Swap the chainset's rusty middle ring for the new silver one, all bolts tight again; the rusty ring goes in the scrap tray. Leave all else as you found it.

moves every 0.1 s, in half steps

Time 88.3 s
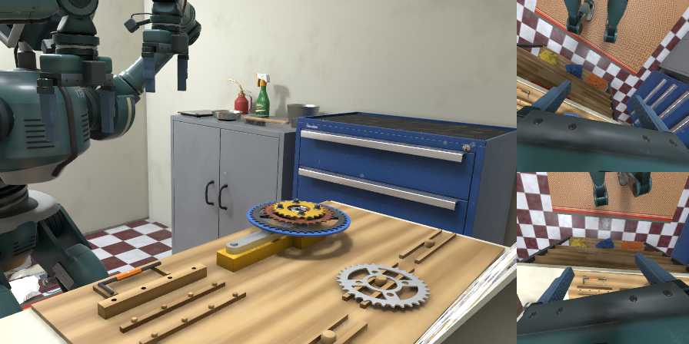C514 R426532432500600500541500591110e364489392 L447516505500600500542500591110e444475579

hold
R500494500 L500494500
R500482500e500482500 L500482500e500482500
R500464500e500464500 L500464500e500464500
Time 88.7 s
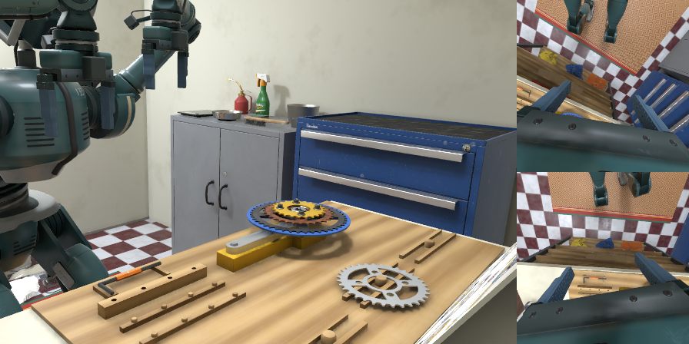C514 R426530432499600500541500591110e364488393 L447513505500600500542500591110e444474579

R500452500e500454500 L500452500e500454500
R500448500e500454502 L500448500e498454498
R500452500e500456502 L500452500e498456498
R500458500e500458500 L500458500e500460500
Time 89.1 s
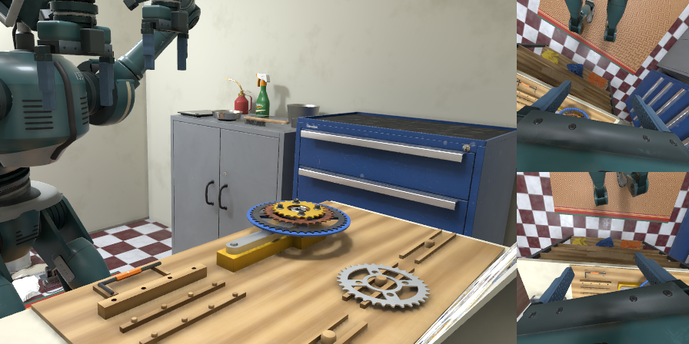C514 R426519432499600500541500591110e364478393 L447502505500600500542500591110e444465579

R500464500e500460498 L500464500e502460502
R500474500e500464496 L500476500e504464502
R500490500 L500490500
hold
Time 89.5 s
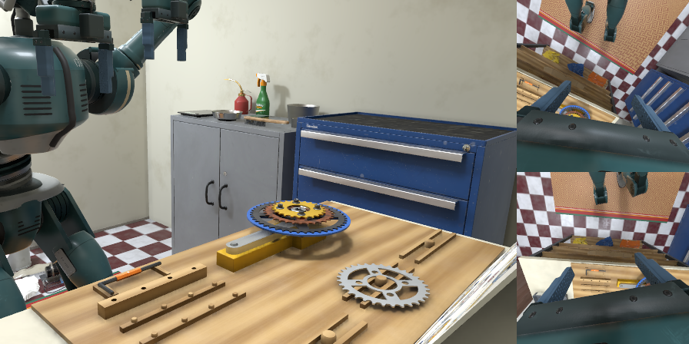C514 R426515433500600500541500591110e364471392 L447498505500600500542500591110e445458579

hold
hold
hold
B501501499
B506504496
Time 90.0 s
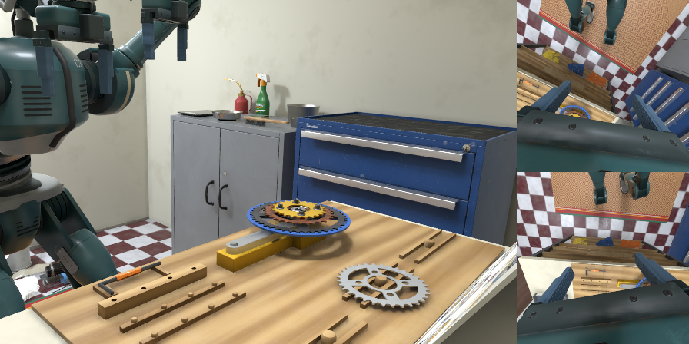C514 R426515432500600500541500591110e364472392 L448498505500600500542500591110e445458579

B514509492
B523515487
B531521482
B538526477
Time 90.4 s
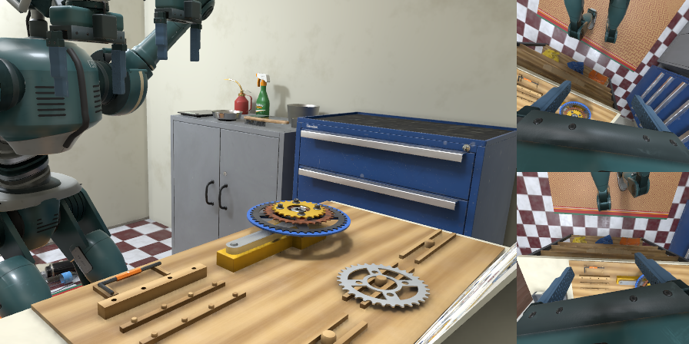C514 R434515432500600500545500589110e370472394 L457498504500600500545500589110e457458578

B543529473
B548532470
B552534469
B554535468
